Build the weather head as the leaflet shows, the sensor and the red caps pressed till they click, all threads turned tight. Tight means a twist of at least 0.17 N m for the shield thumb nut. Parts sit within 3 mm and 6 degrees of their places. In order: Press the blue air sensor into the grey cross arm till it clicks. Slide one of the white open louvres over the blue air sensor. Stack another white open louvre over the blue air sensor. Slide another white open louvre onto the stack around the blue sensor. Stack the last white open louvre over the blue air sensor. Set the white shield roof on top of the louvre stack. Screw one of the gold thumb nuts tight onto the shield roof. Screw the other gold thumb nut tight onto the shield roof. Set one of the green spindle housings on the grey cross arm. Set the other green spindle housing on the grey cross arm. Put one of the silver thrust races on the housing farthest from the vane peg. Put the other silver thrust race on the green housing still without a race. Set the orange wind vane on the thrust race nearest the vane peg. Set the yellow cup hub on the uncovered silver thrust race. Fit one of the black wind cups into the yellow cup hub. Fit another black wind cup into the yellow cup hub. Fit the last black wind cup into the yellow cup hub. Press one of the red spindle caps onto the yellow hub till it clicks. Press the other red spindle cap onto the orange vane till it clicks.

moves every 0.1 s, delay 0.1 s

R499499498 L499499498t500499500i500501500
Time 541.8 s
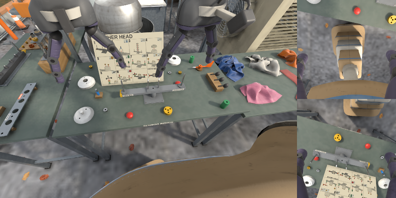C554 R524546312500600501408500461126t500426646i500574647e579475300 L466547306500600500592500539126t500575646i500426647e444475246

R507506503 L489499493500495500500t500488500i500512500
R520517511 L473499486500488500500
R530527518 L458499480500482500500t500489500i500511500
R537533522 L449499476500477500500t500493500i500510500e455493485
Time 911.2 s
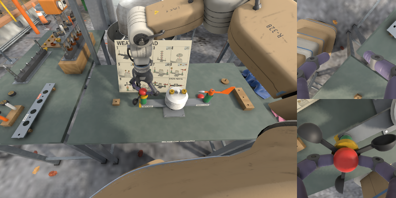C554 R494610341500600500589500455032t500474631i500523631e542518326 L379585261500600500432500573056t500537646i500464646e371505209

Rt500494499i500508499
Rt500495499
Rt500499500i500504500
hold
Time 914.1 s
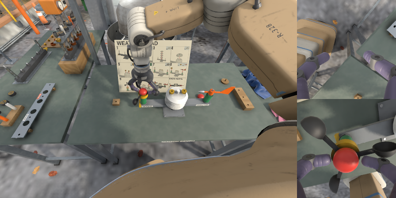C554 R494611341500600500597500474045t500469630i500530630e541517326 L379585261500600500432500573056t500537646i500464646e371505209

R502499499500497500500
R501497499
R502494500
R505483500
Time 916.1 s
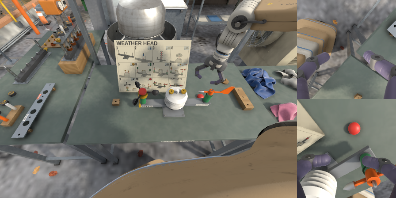C554 R575614363498600502582503443047t500468630i500531630e605523321 L379585261500600500432500573056t500537646i500464646e371505210

R511546501499502499500e491527508
R507532500
R505521500500501500500
R502510500
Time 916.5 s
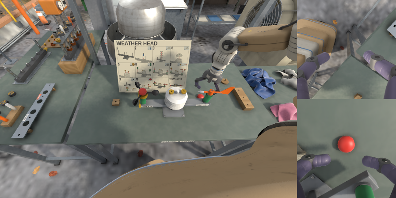C554 R581634364500600500580500440047t500468630i500531630e602535323 L379585261500600500432500573056t500537646i500464646e371505209

hold
hold
hold
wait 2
R499499499
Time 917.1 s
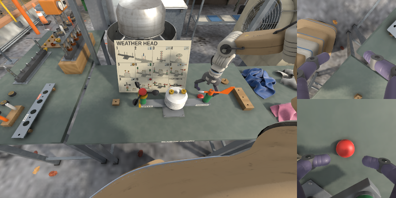C554 R581637365500600500580500440047t500468630i500531630e601536324 L379585261500600500432500573056t500537646i500464646e371505209

hold
R499498498
hold
hold
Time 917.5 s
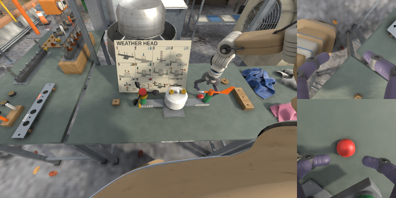C554 R581637365500600500580500440047t500468630i500531630e601536324 L379585261500600500432500573056t500537646i500464646e371505209

R500499499
R500505499
R499516498
R499521498
R500520498
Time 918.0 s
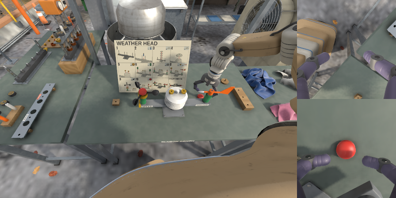C554 R581640365500600500580500440047t500468630i500531630e600538324 L379585261500600500432500573056t500537646i500464646e371505209

R500516498
R500511499
R500506499
hold
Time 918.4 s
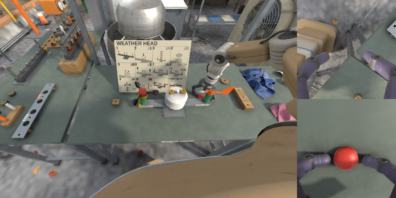C554 R581648364500600499580500440047t500468630i500531630e598543325 L379585261500600500432500573056t500537646i500464646e371505209

hold
hold
Rt500504500i500496501
hold
Rt500505500i500496501
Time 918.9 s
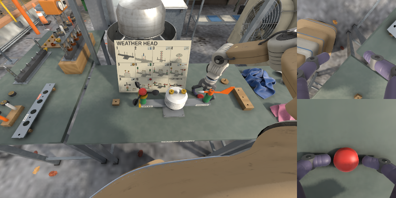C554 R581648365500600500580500440044t500470630i500530630e598543325 L379585261500600500432500573056t500537646i500464646e371505210

Rt500505500i500495500
Rt500505500
Ri500495500
Rt500502499i500494498
Rt500511494i500479490
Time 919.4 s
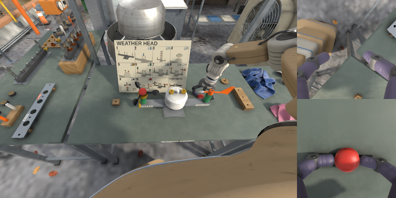C554 R581648365500600500580500440035t500475630i500526630e598543325 L379585261500600500432500573056t500537646i500464646e371505210

Rt500520489i500469480
Rt500522487i500467477
R501493498t500524487i500467479
R501483498t500524486i500469482
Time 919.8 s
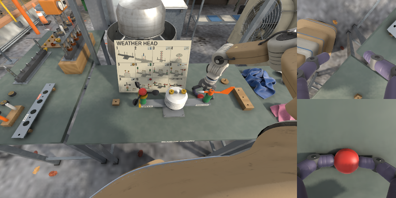C554 R581649365500600500580500440030t500476629i500522627e598543325 L379585261500600500432500573056t500537646i500464646e371505209

R500469498i500469483
R499455497501500500500t500524484
R499444497502500501500
R499437496502500501500
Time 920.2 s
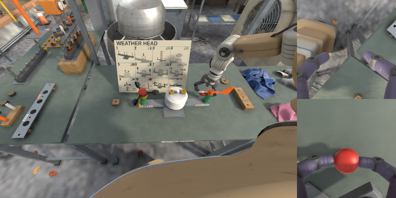C554 R581637364499600501580501440029t500476630i500522627e603537323 L379585261500600500432500573056t500537646i500464646e371505209

R500437495502500501500
R499435494503500501500
R498441486503500501500e514476484
R495455473503500502500e517481480
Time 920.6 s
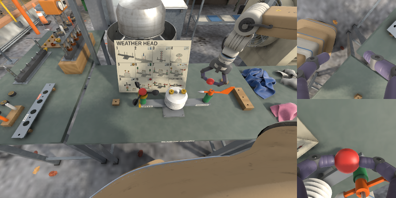C554 R580610363497600506580506440029t500477629i500523628e611526316 L379585261500600500432500573056t500537646i500464646e371505209

R493476465500500500500
R494501465494500498500
R495516473491500497500
R496519484493500498500
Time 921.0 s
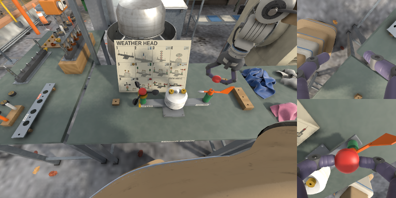C554 R578599351497600507580506440029t500477629i500523628e617522311 L379585262500600500432500573056t500537646i500464646e371505210

R498514491496500499500
hold
hold
hold
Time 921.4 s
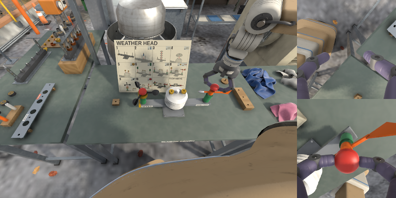C554 R578606346500600500580500440029t500477629i500523628e616523312 L379585261500600500432500573056t500537646i500464646e371505209

hold
R500501500
R500503501
R500504500
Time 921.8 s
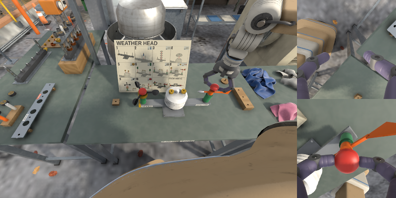C554 R578606346500600500580500440029t500477629i500523628e616523312 L379585261500600500432500573056t500537646i500464646e371505210

R500504499
R500505498
R500505498
R500505499
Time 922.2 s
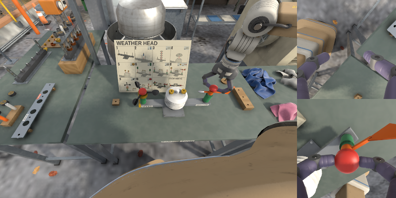C554 R578608346500600500580500440029t500477629i500523628e615524313 L379585261500600500432500573056t500537646i500464646e371505210

R500505499
R500506499
R500507499
R501509499
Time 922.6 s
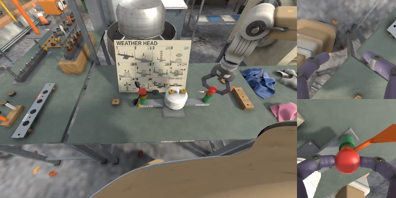C554 R577611347500600500580500440029t500478627i500524628e615525313 L379585261500600500432500573056t500537646i500464646e371505210

R501511499t500520489i500466481
R501512498t500519492i500465479
R501513498
hold
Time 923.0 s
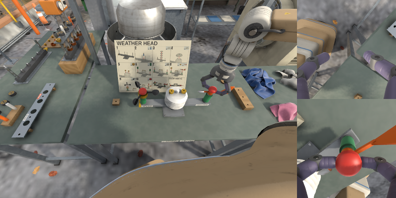C554 R578613347500600500580500440028t500480624i500525627e615525314 L379585262500600500432500573056t500537646i500464646e371505210

Rt500518494i500466482
R501504498
R501499498
R501496499
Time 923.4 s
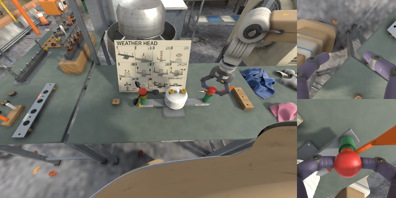C554 R578613347500600500580500440028t500479625i500523626e615526314 L379585262500600500432500573056t500537646i500464646e371505211

R500495499t500520490
R500496499
Rt500521487i500467478
hold
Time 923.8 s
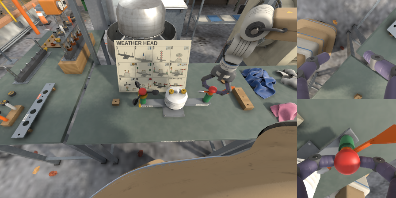C554 R578611346500600500580500440028t500478628i500523628e615525313 L379585262500600500432500573056t500537646i500464646e371505210

hold
R500498499t500512494i500481491
R500499499t500499500i500499501
Rt500498500i500501501
R500498499t500496500i500503500
R500497499t500491501i500509504
R500495499t500486509i500515511
R499483498501502500500i500513510
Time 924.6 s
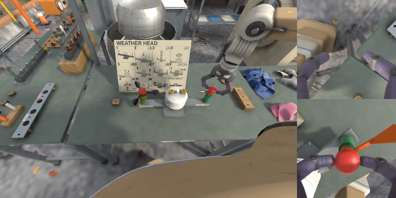C554 R578611347500600500580500440038t500473629i500527630e615525313 L379585262500600500432500573056t500537646i500464646e371505210

R498471497501505500500i500506505e500487497
R493463495501517500500e497480498
R487461493500530500500t500500501e492474500
R483465492499537500500e488473502
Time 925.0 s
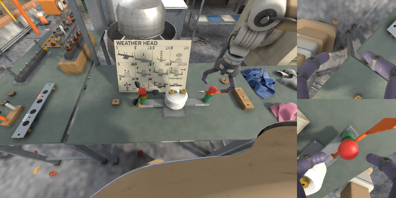C554 R576601346499600501573502431061t500461638i500539639e616521312 L379585261500600500432500573056t500537646i500464646e371505209

R483472492498538500500e487476503
R486479492498533500500e488481503
R489483494499527500500e489482501
R492487495499521500500e490484500
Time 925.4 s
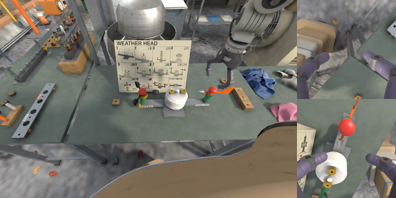C554 R570589343500600501528501404060t500461638i500538639e612511312 L379585262500600500432500573056t500537646i500464646e371505210

R494491496499514500500e492487500
R497495497500507500500e494492500
hold
hold
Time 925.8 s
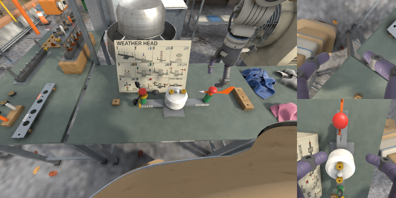C554 R567585341500600500506500400060t500461638i500538639e609505311 L379585261500600500432500573056t500537646i500464646e371505210

hold
hold
hold
R501499499
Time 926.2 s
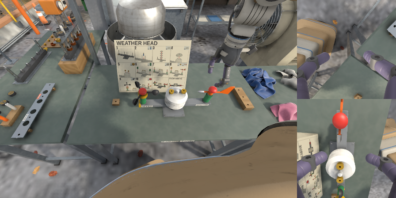C554 R567585341500600500506500400060t500461638i500538639e609505311 L379585261500600500432500573056t500537646i500464646e371505210

hold
hold
hold
hold
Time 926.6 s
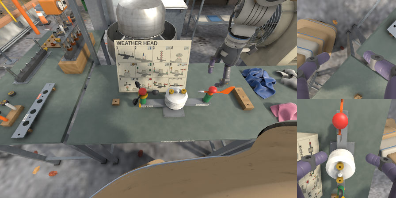C554 R567585341500600500506500400060t500461638i500538639e609505311 L379585261500600500432500573056t500537646i500464646e371505210

done
